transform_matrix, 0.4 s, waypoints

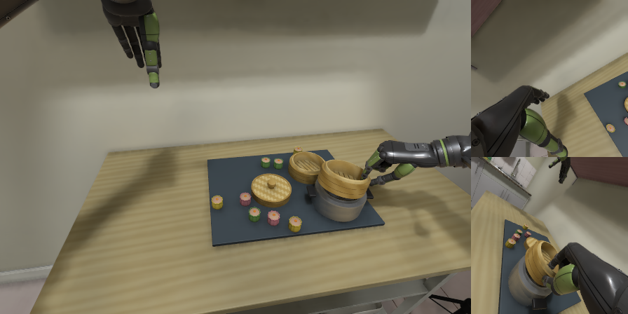R 420 -457 128, 24 29 -93, 60 71 38, 0, tips 15 37 124, 16 58 126, 7 45 63, -10 42 56, -22 42 51. L 565 4 388, 0 0 -100, -100 0 0, 96, tips 15 12 123, 21 -106 124, 4 -106 125, -13 -107 122, -28 -104 102. Base. Camera 105 -26 517, 77 -21 -61, -26 -96 0
right matrix: -0.768 0.595 0.236 0.420 0.641 0.710 0.293 -0.457 0.007 0.377 -0.926 0.128; gripper: 0.000; thumb: 0.015 0.037 0.124; index: 0.016 0.058 0.126; middle: 0.007 0.045 0.063; ring: -0.010 0.042 0.056; little: -0.022 0.042 0.051
left matrix: 0.000 -1.000 -0.001 0.565 -1.000 0.000 0.002 0.004 -0.002 0.001 -1.000 0.388; gripper: 0.096; thumb: 0.015 0.012 0.123; index: 0.021 -0.106 0.124; middle: 0.004 -0.106 0.125; ring: -0.013 -0.107 0.122; little: -0.028 -0.104 0.102
base: 0.000 0.000 0.000

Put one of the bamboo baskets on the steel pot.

right matrix: -0.767 0.597 0.233 0.420 0.641 0.709 0.292 -0.458 0.009 0.374 -0.927 0.126; thumb: 0.016 0.047 0.120; index: 0.018 0.046 0.122; ring: -0.011 0.042 0.056
left matrix: 0.000 -1.000 -0.002 0.566 -1.000 0.000 0.002 0.005 -0.002 0.002 -1.000 0.388
